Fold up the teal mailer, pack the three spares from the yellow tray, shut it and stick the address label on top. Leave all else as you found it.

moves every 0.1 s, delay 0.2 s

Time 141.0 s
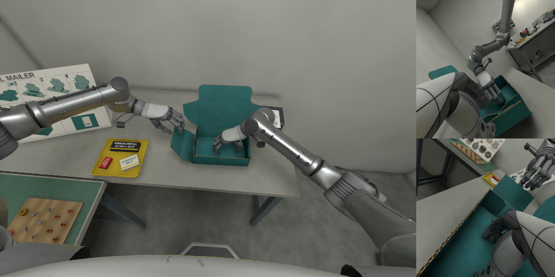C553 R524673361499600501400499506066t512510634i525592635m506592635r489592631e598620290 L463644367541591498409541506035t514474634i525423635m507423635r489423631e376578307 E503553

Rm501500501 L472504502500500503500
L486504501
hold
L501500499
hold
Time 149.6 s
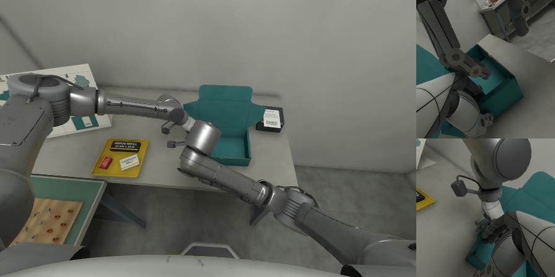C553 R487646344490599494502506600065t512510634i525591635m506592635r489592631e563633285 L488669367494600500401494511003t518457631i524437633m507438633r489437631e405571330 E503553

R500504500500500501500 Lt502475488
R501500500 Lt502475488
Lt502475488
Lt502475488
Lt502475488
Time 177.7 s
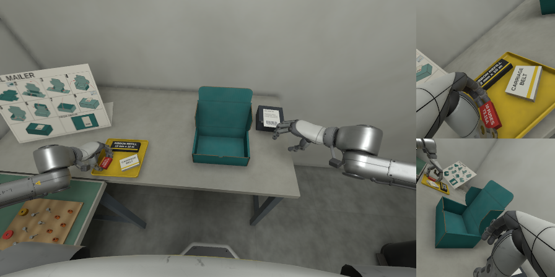C553 R573639348475594523431466564054t513516634i525586635m507586635r489586632e652566258 L389672347500600500481500402047t513483634i525420635m507419636r489457565e350577255 E503553

L501478499
L501464499t501491499r500499499
L505454499
L522457499500499499500
L541468499500498500500e501493512
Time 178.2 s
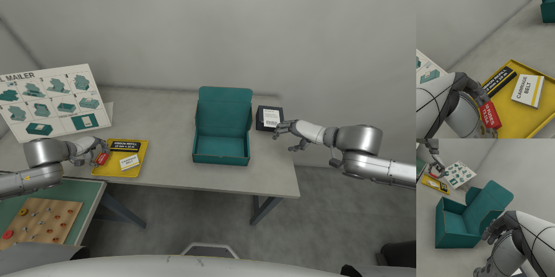C553 R573639348475594523431466564054t513516634i525586635m507586635r489586632e653566258 L390661347500600500482500402047t513483634i525420635m507419636r489455562e348569255 E503553

L554482499500498500500
L560493499500498500500
L562497499500498500500
L563497499500498499500
L563497499e526546533
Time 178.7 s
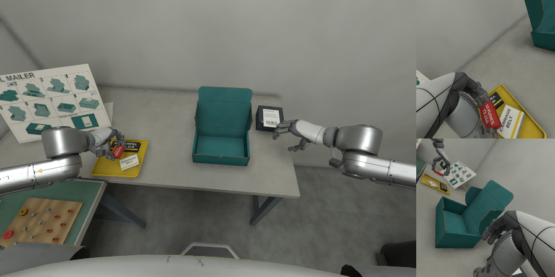C553 R573640349475594523431466564054t513516634i525586635m507586635r489586632e652566258 L415649347500600500485500401047t513483634i525420635m507419636r489455562e349570261 E503553

L562498499500498500500e531545536
L562498499500498500500e538545538
L562497499500498500500e543542538
L558497499500498500500t500492499i500503500r500499500e546537535
L552498498e545530531
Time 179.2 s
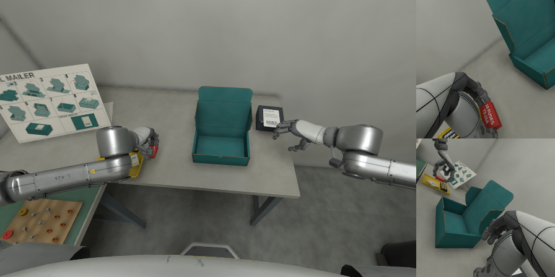C554 R573639348475594523431466564054t513516634i525586635m507586635r489586632e652566258 L449648346500600500489500401047t513483634i525420635m507419636r489455562e364595278 E503553

L541498498500499500500e537521524
L528498499e527513517
L513499499
hold
L499499499
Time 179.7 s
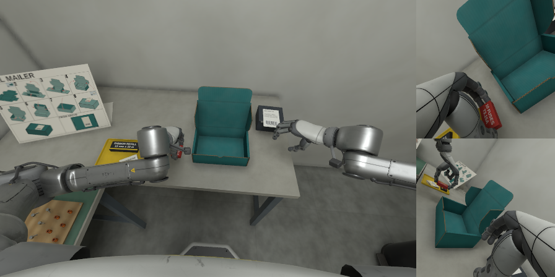C554 R573640348475594523431466564054t513516634i525586635m507586635r489586632e652566258 L472648346500600500491500400048t513483634i526419636m507419636r489454562e385610293 E503553

hold
hold
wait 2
L498500499
hold
hold
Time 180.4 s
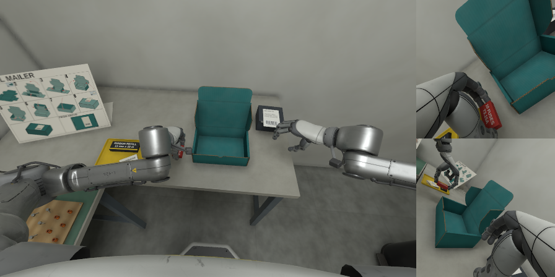C554 R573640348475594523431466564054t513516634i525586635m507586635r489586632e652566258 L472647346500600500491500400048t513483634i526419636m507419636r489454562e386610293 E503553

hold
L515500500
L533500500
L548500501e547515523
L558501501e556514526
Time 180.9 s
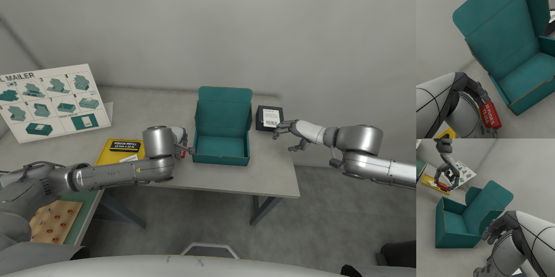C553 R573639348475594523431466564054t513516634i525586635m507586635r489586632e652566258 L477648346500600500491500400048t513483634i526419636m507419636r489454562e389612294 E503553

L563501502e561511524
L563501501e563508520
L563501501e562505517
L561501504e560500515
L550502521e550492515
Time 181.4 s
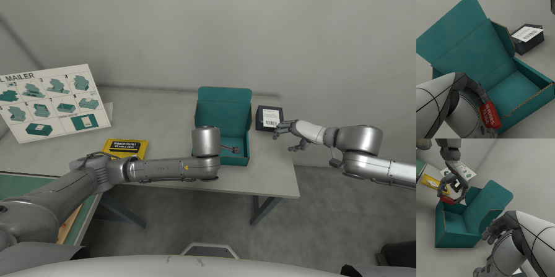C554 R573640348475594523431466564054t513516634i525586635m507586635r489586632e652566258 L509649347500600500492500400048t513483634i526419636m507419636r489454562e418619306 E503553

L536505537e537487516
L521515539e523490511
L509526531e513496503
L501533517e505503496
L498534505e502508492
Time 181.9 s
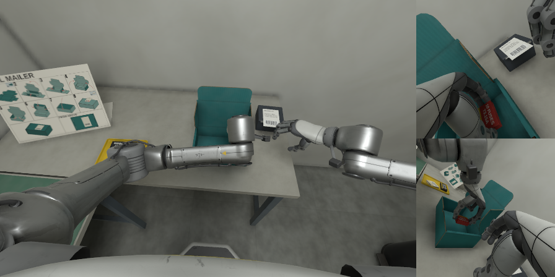C554 R572640348475594523431466564054t513516634i525586635m507586635r489586632e651566258 L531655361499600499491499400048t513483634i526420636m507419636r489454562e442615314 E503553

L497529500501499499500e501509492
L497522499e501507494
L498516500e501504496
L498511500
L498506499
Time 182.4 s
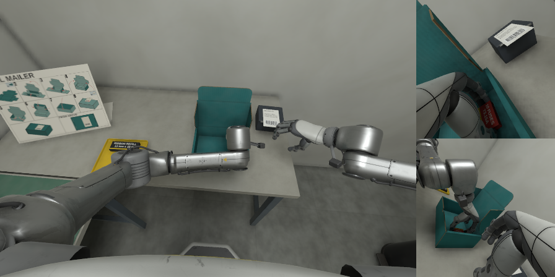C554 R572639348475594523431466564054t513516634i525586635m507586635r489586632e652566258 L531670365500600500492500400048t513483634i526420636m507419636r489454562e444618311 E503553

hold
hold
L499499499
Lt500494500m499504499
Lt500498500i500501500m500501500
Lt500501500i500499500m500499500
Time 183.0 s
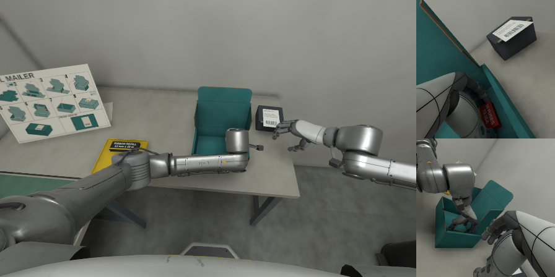C554 R572640348475594523431466564054t513516634i525586635m507586635r489586632e652566258 L531673365500600500492500400048t513483634i526420636m507419636r489454562e444619310 E503553

hold
Li500499500m500499500
Lt500501500i500499500m500499500
Lt500503500i500497500m500497500
Lt499506500i500492500m500492500r500501503
Li500491500m500492500r500501505
Lt500503500r500502507
Lt500499500
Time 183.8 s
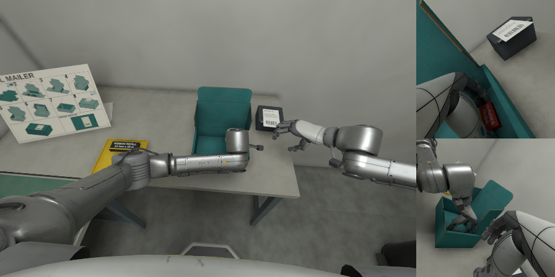C554 R572640348475594523431466564054t513516634i525586635m507586635r489586632e652566258 L531673365500600500492500400060t512489634i526413636m507412636r489455564e444619310 E503553

Lt500499500r500501504
hold
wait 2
L499498499
hold
L499497499
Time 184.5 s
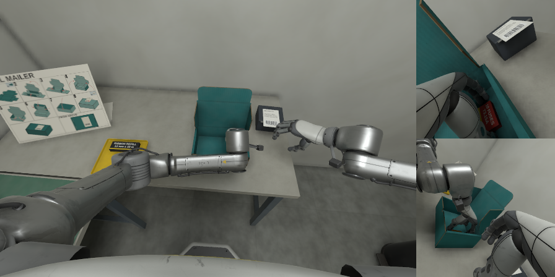C554 R572640348475594523431466564054t513516634i525586635m507586635r489586632e652566258 L531673365500600500492500400065t512490634i526409636m507409636r489456571e444619310 E503553

L499494499
L499483499
L499471499
L497459497e496489511
L493453492e493488512
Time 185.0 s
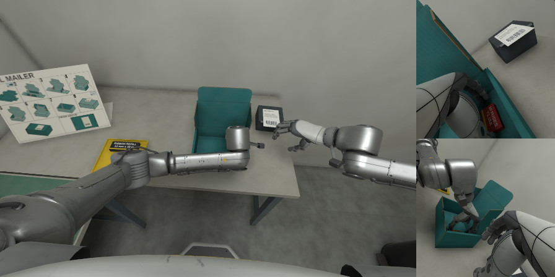C554 R572640348475594523431466564054t513516634i525586635m507586635r489586632e652566258 L531667364500600500492500400065t512490634i526409636m507409636r489456571e444618310 E503553

L482459480e483495505
L471471469e474503496
L468480466e473506492
L472486470
L484494482
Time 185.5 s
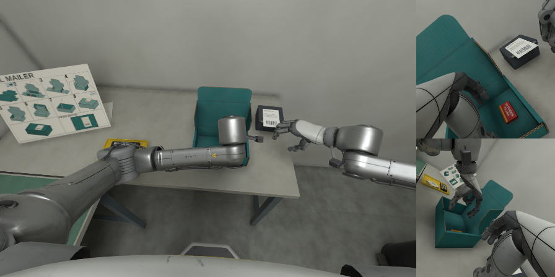C554 R572639348475594523431466564054t513516634i525586635m507586635r489586632e652566258 L522648355501600501492501400065t512490634i526408636m507409636r489456571e436616313 E503553

L495498494
hold
hold
L485500498t500502500i500498500m500498500
L469501497t499504500i500496500m500496500
